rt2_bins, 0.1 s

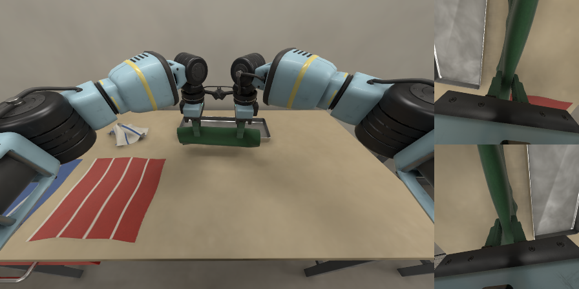R 617 -82 963, 1 0 -100, 100 -5 1, 21. L 627 71 963, 1 0 -100, -100 7 -1, 21. Base. Head 0 43. Camera 207 0 1287, 73 0 -68, 0 -100 0

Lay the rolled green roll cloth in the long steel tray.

0 128 128 128 128 128 128 228 128 128 128 128 128 128 229 130 127 128 128 128
